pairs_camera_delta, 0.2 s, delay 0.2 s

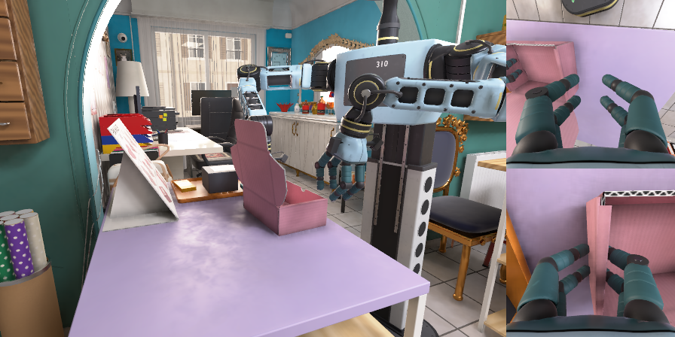R 35 86 929, 6 99 12, 41 8 -91, 6, tips 18 -8 128, 19 14 130, -19 15 130, -19 -7 128. L 182 47 655, -18 89 41, 39 45 -80, 31, tips 19 23 131, 19 -23 131, -19 -23 132, -19 23 131. Base. Camera 1130, -1 -97 -23

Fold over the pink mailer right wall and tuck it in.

R: position x=+3 y=-16 z=-6 rotation rx=+2.3 ry=-1.4 rz=+0.7 grip=+24 thumb thumb_x=+0 thumb_y=-14 thumb_z=+3 index index_x=+0 index_y=+9 index_z=+1 middle middle_x=+0 middle_y=+7 middle_z=+1 ring ring_x=+0 ring_y=-17 ring_z=+3 | L: position x=+0 y=+1 z=-1 thumb thumb_x=+0 thumb_y=+0 thumb_z=+0 index index_x=+0 index_y=+0 index_z=+0 middle middle_x=+0 middle_y=+0 middle_z=+0 ring ring_x=+0 ring_y=+0 ring_z=+0 | base forward=+0 left=+0 turn_left=+0.0
